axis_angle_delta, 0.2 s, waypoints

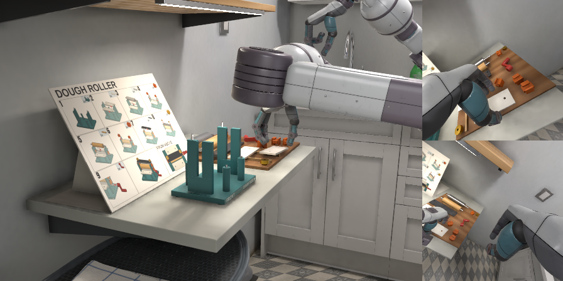R 600 -348 1191, 0 0 -100, 100 0 0, 4, tips 22 39 152, 24 73 153, 9 54 92. L 663 -117 923, -1 1 -100, -100 0 1, 60, tips 21 -18 153, 30 -98 155, 6 -98 154. Base. Camera 235 1229 1249, 43 -87 -23, -90 -44 0

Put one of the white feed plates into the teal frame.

right position: 0.0 0.0 0.0; gripper: 0.4; thumb: 0.0 0.3 0.0; index: 0.0 -0.1 0.0; middle: 0.0 0.0 0.0
left gripper: 6.0; thumb: 0.1 0.1 0.0; index: 0.0 0.0 0.0; middle: 0.0 0.0 0.0
base: 0.0 0.0 0.0
